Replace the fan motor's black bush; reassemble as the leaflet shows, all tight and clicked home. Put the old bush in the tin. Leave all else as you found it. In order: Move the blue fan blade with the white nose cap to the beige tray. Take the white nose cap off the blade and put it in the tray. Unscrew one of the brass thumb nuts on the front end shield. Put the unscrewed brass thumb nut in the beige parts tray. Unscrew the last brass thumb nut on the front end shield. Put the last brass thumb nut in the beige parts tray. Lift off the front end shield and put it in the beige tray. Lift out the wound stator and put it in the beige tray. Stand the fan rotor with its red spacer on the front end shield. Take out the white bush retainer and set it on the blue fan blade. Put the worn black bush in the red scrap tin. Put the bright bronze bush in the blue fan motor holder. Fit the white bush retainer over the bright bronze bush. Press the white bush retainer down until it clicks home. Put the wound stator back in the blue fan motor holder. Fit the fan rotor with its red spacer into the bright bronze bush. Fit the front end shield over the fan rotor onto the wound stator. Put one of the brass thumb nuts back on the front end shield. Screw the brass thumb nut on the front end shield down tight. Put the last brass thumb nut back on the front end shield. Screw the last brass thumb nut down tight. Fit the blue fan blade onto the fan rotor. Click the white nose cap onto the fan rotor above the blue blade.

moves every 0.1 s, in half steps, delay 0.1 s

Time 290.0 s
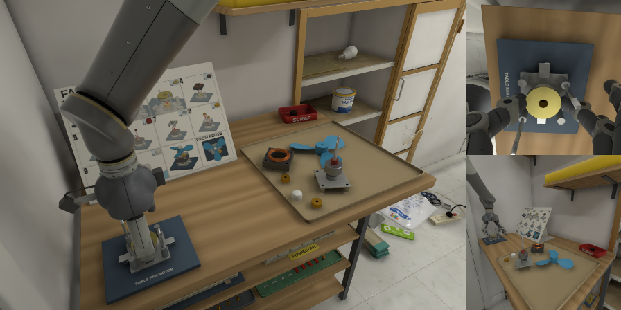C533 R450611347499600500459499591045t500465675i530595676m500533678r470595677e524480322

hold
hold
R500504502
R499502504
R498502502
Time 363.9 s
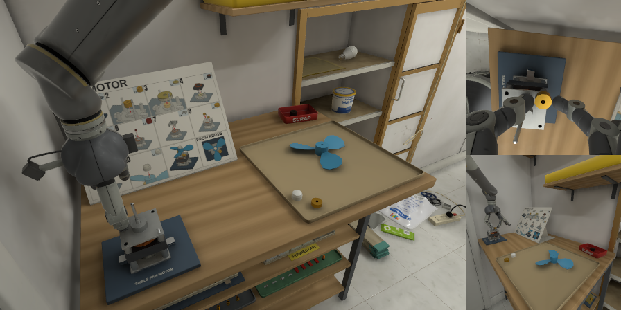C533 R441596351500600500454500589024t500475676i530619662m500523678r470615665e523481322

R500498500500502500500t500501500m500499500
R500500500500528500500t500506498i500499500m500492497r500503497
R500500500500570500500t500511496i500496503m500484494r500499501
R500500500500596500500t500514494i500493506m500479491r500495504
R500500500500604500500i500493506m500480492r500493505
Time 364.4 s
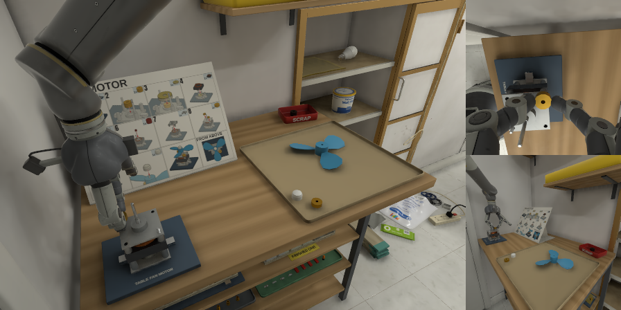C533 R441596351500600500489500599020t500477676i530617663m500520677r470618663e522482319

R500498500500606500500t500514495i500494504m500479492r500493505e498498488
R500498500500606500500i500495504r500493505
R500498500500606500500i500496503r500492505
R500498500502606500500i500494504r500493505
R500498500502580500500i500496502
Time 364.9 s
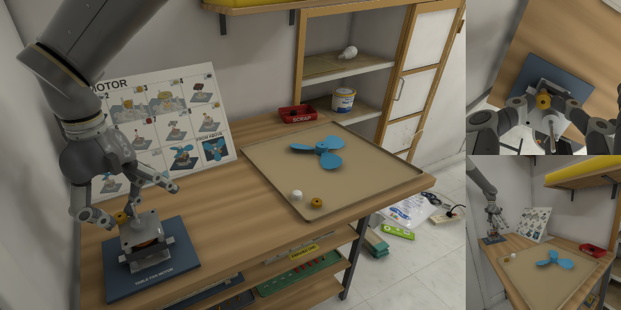C533 R441596351500600500579500561019t500477675i530610669m500520677r470608670e521482314

R500498502500536500500i500499500r500496502
R500498502500508500500i500499500r500502499
Ri500495502
Ri500493504r500500499
Rt500507498i500498501m500489496r500498501
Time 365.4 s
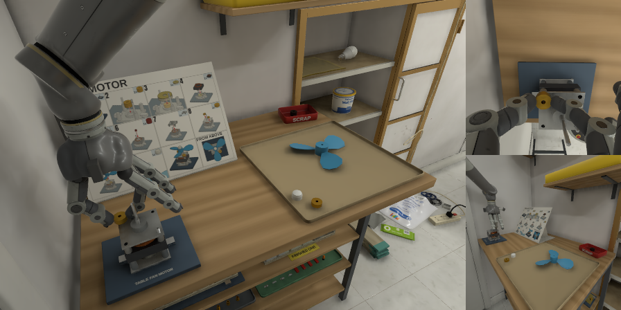C533 R441596351500600500593500538019t500478675i530603672m500520678r470607671e520482313

R500498502500498500500t500499500i500504498m500499500
R500498500500474500500t500498500m500501500r500502499
R500500500500430500500t500497500m500502500
R502500502500402500500m500502500
R502500500500394500500
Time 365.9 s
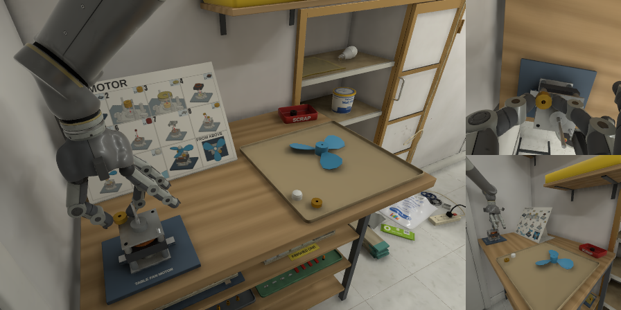C533 R441596351500600500574500568025t500475676i530606671m500523678r470603674e521482316

R502500500500392500500m500501500r500501499
R500500500498392500500
R500498500498396500500r500501499
R500500500500398500500i500506496r500511493
R502500500500418500500
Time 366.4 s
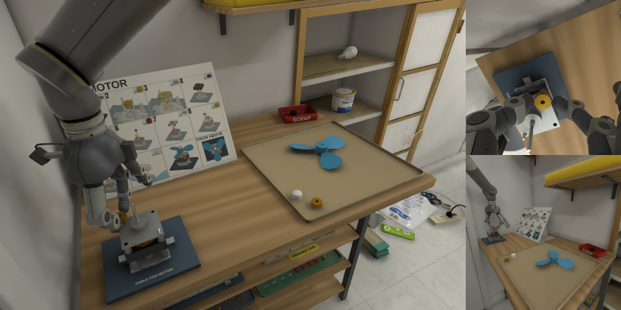C533 R441596351500600500480500598026t500474676i530606671m500524678r470600675e523481321

R502500500500460500500i500505497r500511493
Rt500499500i500505497
R500498500500500500500i500508494m500501500r500505496
Rr500505496
Ri500507494r500509493
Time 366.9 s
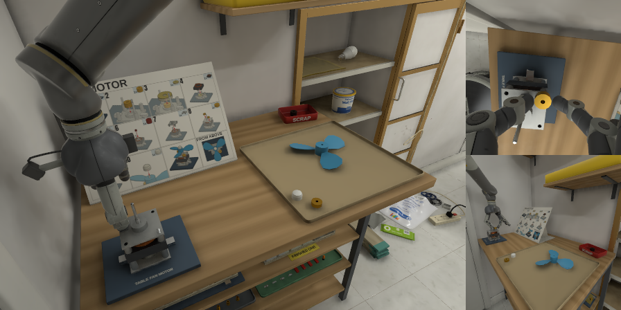C533 R441596351500600500454500589027t500473676i530616665m500524678r470612667e524481322

Rt500505500i500508493m500495500r500513489
R500500500500504500500
Rt500505500m500495500
R500500500500504500500t500502499i500501499m500497499r500504496
R500500500500524500500t500507497i500496504m500489495r500500499
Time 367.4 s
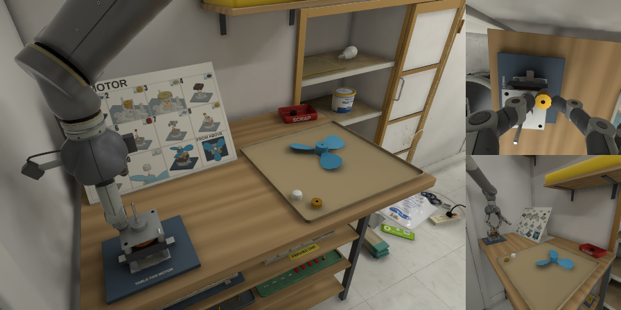C533 R441596351500600500456500590022t500476676i530624657m500521679r470621660e524481322

R500500500500564500500t500512495i500493506m500481492r500496503
R500500500500594500500t500514494i500493506m500480491r500494505
R500498498500604500500t500514495i500492506m500480492r500494504
R500498500500606500500i500492506r500496503
R500498500500606500500i500492506r500496503
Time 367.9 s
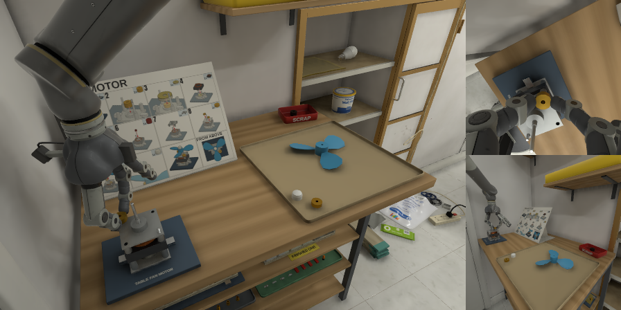C533 R441596351500600500528500596019t500477675i530616664m500520677r470612667e522482317

R500498500500606500500i500492505r500494504
R500498500502606500500i500492505r500497502
R500498500502584500500i500492505m500479492
R500498500500542500500i500492505r500499501
hold
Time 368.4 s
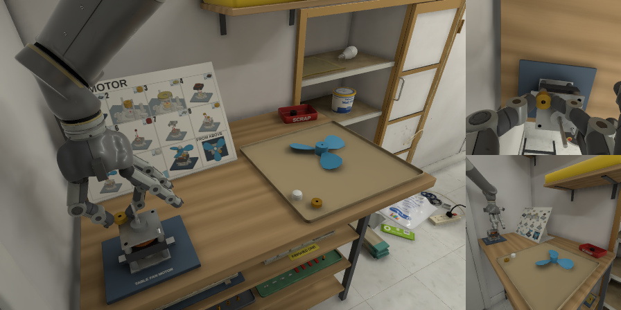C533 R441596351500600500592500539019t500478675i530604672m500520678r470608670e520482313

hold
Rt500510497i500499500m500483494r500500499
R500498500500490500500t500504499i500501499m500493498r500501499
R500498500500452500500t500499500i500502499m500501500
R500498500500412500500t500498500m500502500r500501500
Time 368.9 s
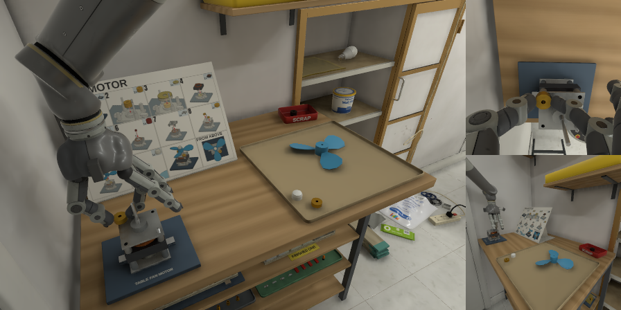C533 R441596351500600500590500545020t500477675i530600674m500521678r470606671e520482314

R502500500500396500500t500497500m500502500
R502500500500394500500
R502500500500394500500r500499500
R500500500500394502500i500503498m500501500r500502499
R500500500498396500500i500504498r500504498
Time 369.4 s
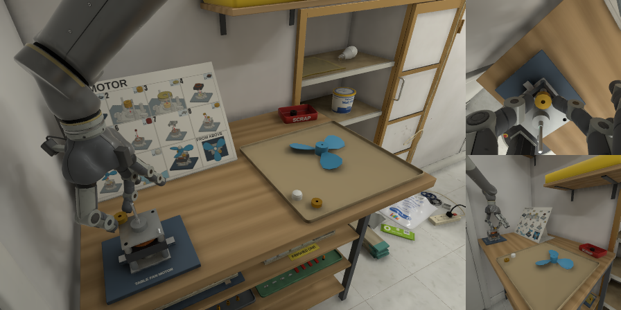C533 R441596351500600500511500599026t500474676i530602674m500523678r470606672e523481319

R500498500500402500500i500509494
R500498500500438500500t500499500i500513491m500501500r500511492
R502498500500478500500i500512492r500511492
Ri500512491r500512491
R500500500i500509493r500508493
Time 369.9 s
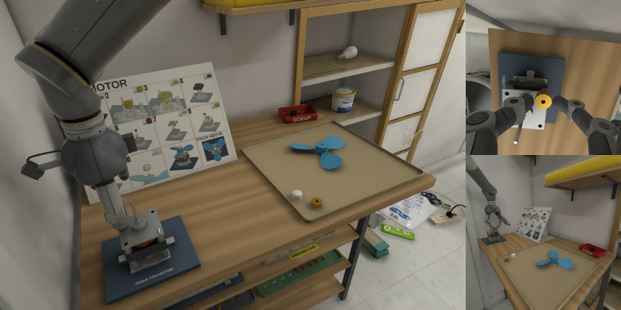C533 R441596351500600500454500589027t500474676i530614666m500524678r470615665e524481322

Rt500503500i500507494m500496500r500506494
Rt500505500m500495500
R502500502500502500500i500502498m500495500
Rt500501500m500499500
R502502502500508500500t500504498i500500499m500492497r500504496
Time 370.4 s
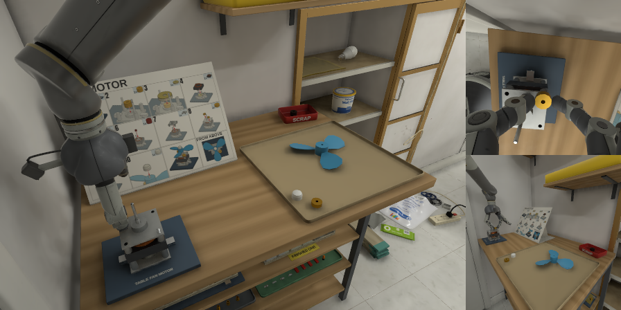C533 R441596351500600500455500589022t500476676i530623659m500522679r470619662e524481322

R502502500500544500500t500510496i500497502m500484493r500501500
R500500500500584500500t500514495i500494505m500478491r500497503
R500500500500602500500i500493505r500494505e496502489
R500500500500606500500i500495504r500492506
R500500500500606500500i500496503r500492506
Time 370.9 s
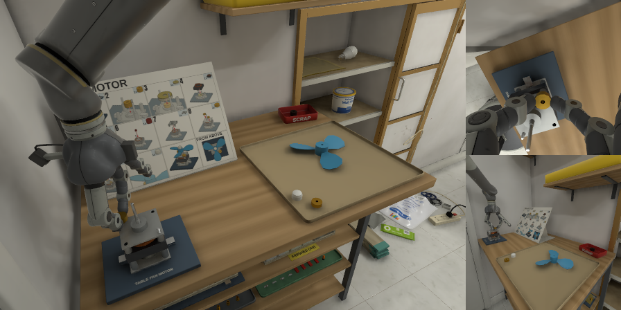C533 R441596351500600500517500598020t500477675i530612668m500519677r470616665e522481319

R500500500500606500500t500514495i500499501
R500500500500604500500r500498501
R500500500500600500500
R500500502502564500500
R500500502502522500500i500499501r500497502
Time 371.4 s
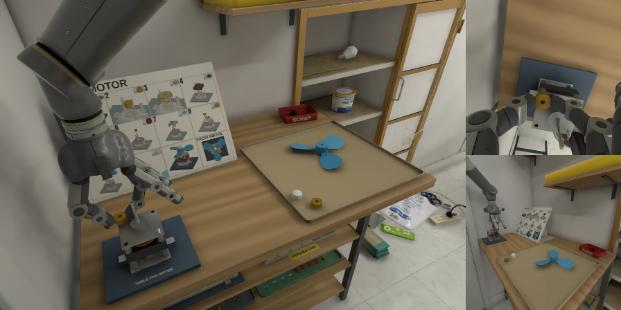C533 R441596351500600499591500541019t500477675i530609670m500520677r470608670e521482314

Rr500495503
hold
Rt500511496m500483494r500499501
Rt500504499i500502499m500494498r500502499
R500500502500492500500t500499500m500501500r500503498
